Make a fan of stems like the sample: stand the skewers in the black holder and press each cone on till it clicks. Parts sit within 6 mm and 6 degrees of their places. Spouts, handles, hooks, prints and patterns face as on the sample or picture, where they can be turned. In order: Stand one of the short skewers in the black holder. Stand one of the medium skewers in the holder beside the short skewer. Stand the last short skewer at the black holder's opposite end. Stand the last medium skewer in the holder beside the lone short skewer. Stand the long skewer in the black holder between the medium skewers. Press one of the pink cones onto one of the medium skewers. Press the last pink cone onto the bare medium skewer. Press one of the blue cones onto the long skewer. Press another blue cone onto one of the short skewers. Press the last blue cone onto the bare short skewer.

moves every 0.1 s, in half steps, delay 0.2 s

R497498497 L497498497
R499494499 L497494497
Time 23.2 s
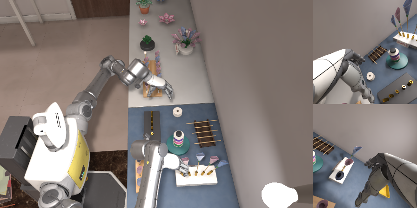C553 R508778365500600500600500497104t509490633i525612635m507613635r489613631e471743281 L496786476500600500400500503104t509510633i525388635m507387635r489387631e420783533

R499486499e501490501 L499484499e503488500
R497474497e501476501 L497474500e501476499
R497462497e501466499 L496462499e501466499
R496454499e501460501 L497452497e504458499
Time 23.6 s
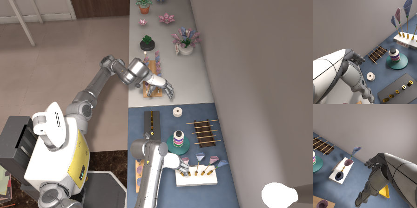C553 R509776365500600500600500497104t509490633i525612635m507613635r489613631e471741281 L496784476500600500400500503104t509510633i525388635m507387635r489387631e420781533

R497446497e500454503 L497444497e506450500
R499450499e500458503 L499450499e504454499
R499460499e501464501 L499458499e503462500
R497462497e501466501 L497462497e501464499
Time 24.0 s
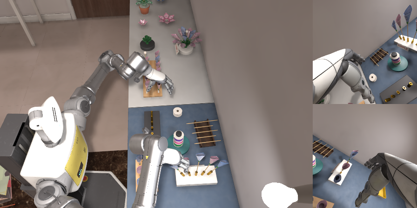C553 R508765365500600500600500497104t509490633i525612635m507613635r489613631e470732281 L496774476500600500400500503104t509510633i525388635m507387635r489387631e420772533

R497462497e503466500 L497462497e501464499
R496458499e501462501 L496456499e503460500
R497458497e501462501 L496458499e503462500
R497460497e501462501 L499460499e503464500
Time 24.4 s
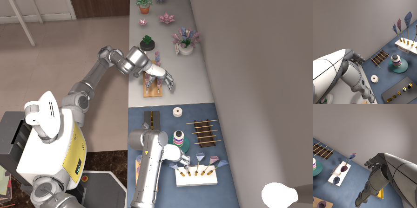C553 R508757365500600500600500497104t509490633i525612635m507613635r489613631e471724281 L496765476500600500400500503104t509510633i525388635m507387635r489387631e420763533

R499460499e501462501 L499460499e503462500
R499462499e501464501 L497460497e503462500
R497460497e501466501 L497460497e504464499
R497460497e501466501 L497460497e504464499
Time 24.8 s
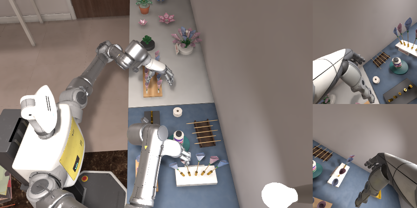C553 R509748365500600500600500497104t509490633i525612635m507613635r489613631e470715281 L496757476500600500400500503104t509510633i525388635m507387635r489387631e420754533

R497462497e501466501 L496462499e503464500
R496466499e503468500 L496464499e501466499
R496470499e503468500 L497468497e501470499
R497480497e503476500 L499478499e501478499
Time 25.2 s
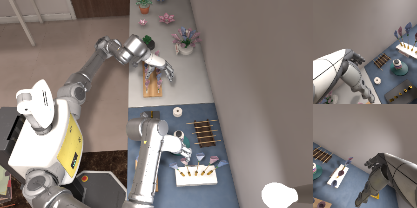C553 R508740365500600500600500497104t509490633i525612635m507613635r489613631e470706281 L496749476500600500400500503104t509510633i525388635m507387635r489387631e420746533

hold
hold
R499498499
hold
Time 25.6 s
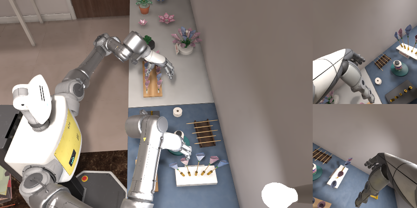C553 R508737365500600500600500497104t509490633i525612635m507613635r489613631e471701281 L496745476500600500400500503104t509510633i525388635m507387635r489387631e420741533

hold
hold
B498505495
B494513487
B490521478
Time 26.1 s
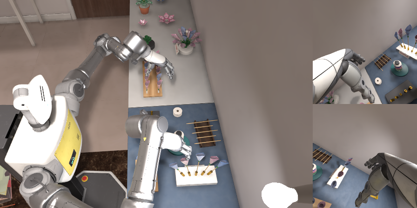C553 R508736365500600500600500497104t509490633i525612635m507613635r489613631e471701281 L496745476500600500400500503104t509510633i525388635m507387635r489387631e420741533

B487529471
B484537464
B481544457
B478549450
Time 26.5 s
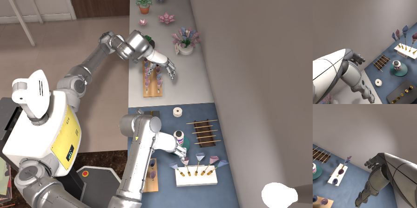C553 R504737364500600500600500490104t509490633i525612635m507613635r489613631e461701283 L498745476500600500400500510104t509510633i525388635m507387635r489387631e425741539

B477554445
B476558442
B475561439
B474563437
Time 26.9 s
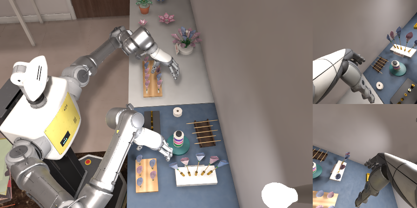C553 R489736367500600500596500474104t509490633i525612635m507613635r489613631e437701293 L503745478500600500404500526104t509510633i525388635m507387635r489387631e440741550

B474563437
B474562438
B475560440
B476558443
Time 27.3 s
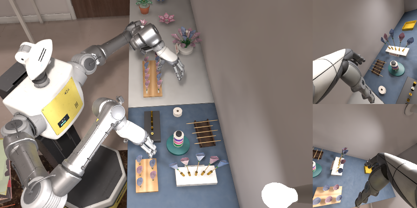C553 R475736373500600500590500456104t509490633i525612635m507613635r489613631e409701310 L510745480500600500410500544104t509510633i525388635m507387635r489387631e461741562

B477553447
B479547452
B482541458
B485534466
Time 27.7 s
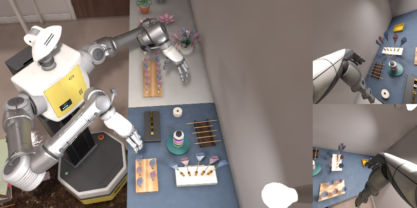C553 R463736381500600500581500441104t509490633i525612635m507613635r489613631e387701330 L516745480500600500419500559104t509510633i525388635m507387635r489387631e483741569

B488526473
B492518481
B496510490
hold
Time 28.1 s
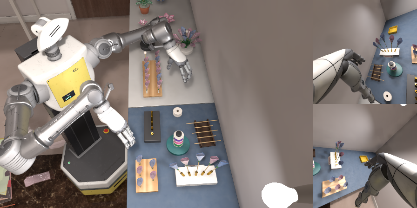C553 R457736386500600500574500433104t509490633i525612635m507613635r489613631e374702344 L519745479500600500426500567104t509510633i525388635m507387635r489387631e496741571

hold
hold
hold
hold
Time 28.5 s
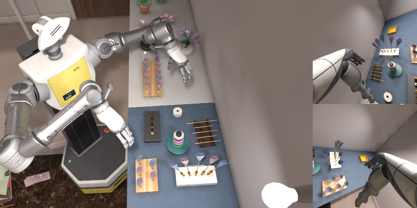C553 R457737386500600500574500433104t509490633i525612635m507613635r489613631e373702346 L519745478500600500426500567104t509510633i525388635m507387635r489387631e499741571

hold
hold
hold
hold
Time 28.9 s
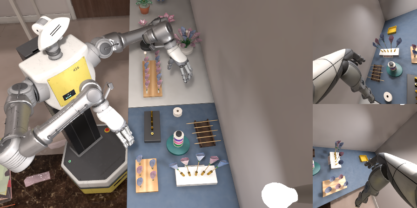C553 R457736386500600500574500433104t509490633i525612635m507613635r489613631e373701346 L519745479500600500426500567104t509510633i525388635m507387635r489387631e498741572

Li499500500m500505500r500501500
Li496500500m499530495r499519501
Li493500500m499557473r499551488
Li493500500m500556454r500567456
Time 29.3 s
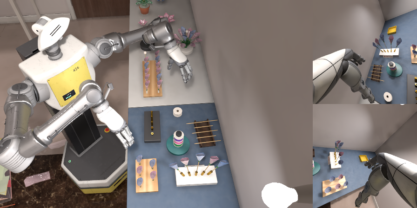C553 R456736386500600500574500433104t509490633i525612635m507613635r489613631e373701346 L519745478500600500426500567104t509510633i524387635m506390635r489388631e498741572

Lm501533452r501548446
Lm500511471r502519457
Lm501502489
Lm500501497r501501493
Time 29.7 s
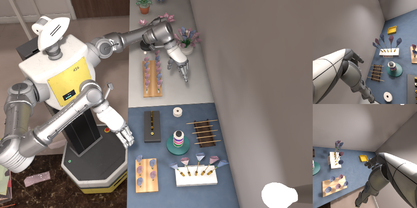C553 R457736386500600500574500433104t509490633i525612635m507613635r489613631e373701346 L519745479500600500426500567074t509510633i517388634m506452587r488457585e498741572

Lr500500495
Lm500500499r500499496
hold
hold
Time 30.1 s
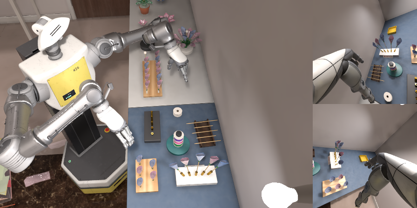C553 R457736386500600500574500433104t509490633i525612635m507613635r489613631e373701346 L519745479500600500426500567074t509510633i517388634m506453581r490458573e498741572

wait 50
R500510517499498501500 L503504497500506500500t500497501i499506502
R504524535497496503500 L514514492501512501500t501493501i499510502
R510540557494492503500 L533536482503516503500t502490501i500512501
R515550570491488503500 L547554474501518504500t502489500i500511500
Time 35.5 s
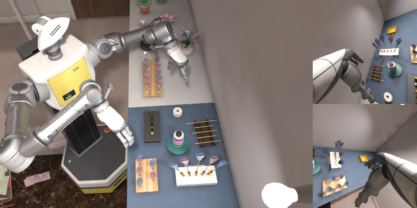C553 R457737387499600500574500433104t509490633i525612635m507613635r489613631e374701347 L519746478500600500427500569073t509510633i517389634m506453580r490456571e498742572

R516554577489486505500 L556566468500518503500t501491500i500508499
R514556581487484507500 L557572467500516503500t502491498i500509495
R516556582486480505500 L557576467503514503500t502491495i500510492
R516558582484478507500 L556578465503514503500t502490491i500510489
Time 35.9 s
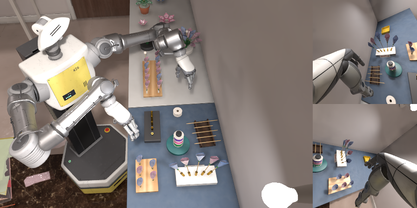C553 R460748401496600493579499439104t509490633i525612635m507613635r489613631e387703353 L529757473497600502437496578053t511497634i516404636m506453580r490456571e500749567

R514558581482476507500 L553578465500514503500t502490490i500509492
R514560581480474505500e570500569 L551578467500514503500t502490493i501509496
R512562581480474505500e565490579 L549580467500514503500t502490496i501510499
R510562577479476504500 L546584467500514503500i501511500
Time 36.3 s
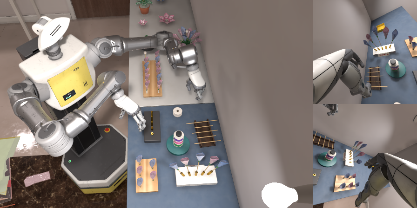C553 R465761419493598479588497453104t509490633i525612635m507613635r489613631e404705365 L542774465493600504446492584033t514484626i516417625m506453580r490456571e502758559

R509562572480478503500 L539586468500516503500t501495499i501511500
R508560568483478503500 L532588467500518500500t501497500i501505500
R503548552487484504500 L519592468499520499500t501496500i501505500
R501532535491490503500 L507594470499524499500t501494501
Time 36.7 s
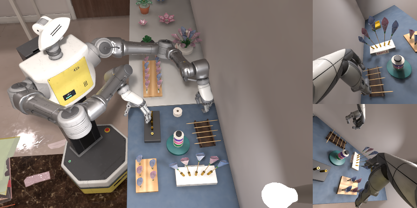C553 R468773433494593464595495469104t509490633i525612635m507613635r489613631e419705383 L551790459490599506456490589019t515475622i518428624m507453580r490456571e504766549

R498516518 L505594470497524494500t501491500
L508592468496522490500t501495500
L517588469496518487500t500498500
L529580472497516489500t500497499i500504498m500500499
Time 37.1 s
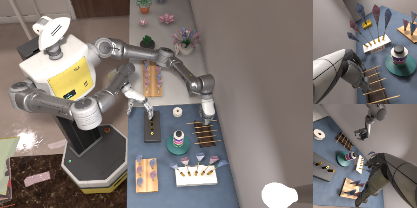C553 R470783443495589455598495480104t509490633i525612635m507613635r489613631e425708393 L556814451491599507473491596009t516469622i519434624m507453580r490456571e503775541

L524564479499512493500t500499500i500501500m500499500
L514544489499508496500t500498499i500502499m501500500
L504520496t500499501i500499501m500500501
L499504499t500499500
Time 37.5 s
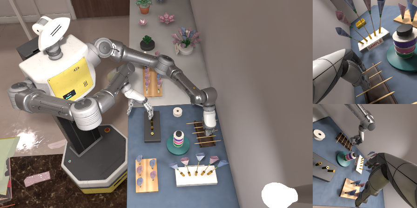C553 R470783443496589455598495480104t509490633i525612635m507613635r489613631e425709392 L562832445498600506485494599004t517465622i519436623m507453580r490456571e501781531

hold
hold
hold
hold
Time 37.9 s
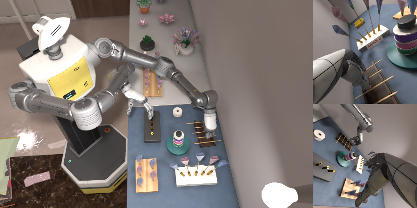C553 R470783443496589455598495480104t509490633i525612635m507613635r489613631e425709392 L563835444499600506487494599004t517464622i519435624m507453580r490456571e501782529

R494498500 L496494501
R494496500
hold
L496496499
hold
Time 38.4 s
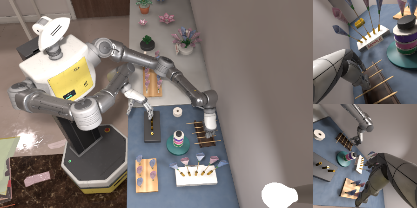C553 R469783443496589455598495480104t509490633i525612635m507613635r489613631e425708392 L563835445499600506486494599004t517464622i519435624m507453580r490456571e501782530

hold
L497512500i500501499
L499530499t500497499i500504498m500500499r500500499
L499542499t500499500i500501500m500499500r499500500
L499544499t500498500i500502500m500500499
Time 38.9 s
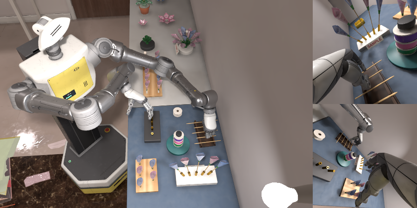C553 R469783443496589455598495480104t509490633i525612635m507613635r489613631e425708392 L562836444499600505487494599004t517464622i519435624m507453580r490456571e501782529

L497536500499502499500t500495499i501505498m500500498r500500498
L499524501t500500501i499500500m500500501r500500501
L497510500i500498501m500500501
Li499497502
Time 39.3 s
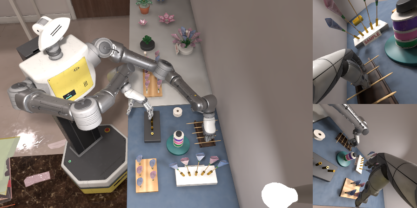C553 R470783443496589455598495480104t509490633i525612635m507613635r489613631e425708392 L563845444499600505487495599000t518461622i519438623m507453579r489456571e499785527

hold
hold
Lt501496500i501504500
Lt501494500i501505500
